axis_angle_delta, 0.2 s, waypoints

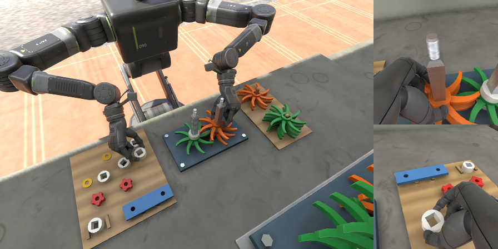R 548 -235 48, 32 38 -87, 77 -64 0, 20, tips 15 23 124, 15 71 125, 7 44 69, -10 40 61, -21 40 55. L 576 73 70, 11 -50 -86, -98 -21 0, 21, tips 15 -23 124, 15 -72 125, 6 -45 63, -10 -42 56, -22 -42 51. Base. Camera 905 -223 626, -54 26 -80, 46 89 -1

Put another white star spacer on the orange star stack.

right position: 0.1 1.8 3.7; rotation: 0.04 0.05 -1.00 1.0; gripper: 0.6; thumb: 0.2 1.9 -0.5; index: 0.2 -2.0 -0.5; middle: 0.0 0.0 -0.3; ring: 0.0 0.0 -0.2; little: 0.0 0.1 -0.2
left position: 0.0 0.0 0.0; gripper: 2.2; thumb: 0.0 0.1 0.0; index: 0.0 0.0 0.0; middle: 0.0 0.0 0.0; ring: 0.0 0.1 0.1; little: 0.0 0.0 0.0
base: 0.0 0.0 0.0
